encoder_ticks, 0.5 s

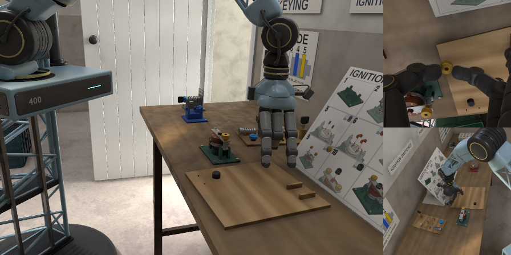R joints -30 40 -14 100 14 41 66, 702 223 65, 0 0 -100, 53 -85 0, 14, tips 0 -20 158, 30 99 175, 0 17 160, -30 96 175. Torso joints 469. Camera 887 -555 376, -44 83 -33, 88 48 3
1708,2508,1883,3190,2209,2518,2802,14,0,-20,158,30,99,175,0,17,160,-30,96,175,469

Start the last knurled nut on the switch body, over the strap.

1795,2450,2015,3237,2075,2511,2374,0,0,-16,156,30,97,176,0,10,157,-30,95,176,469
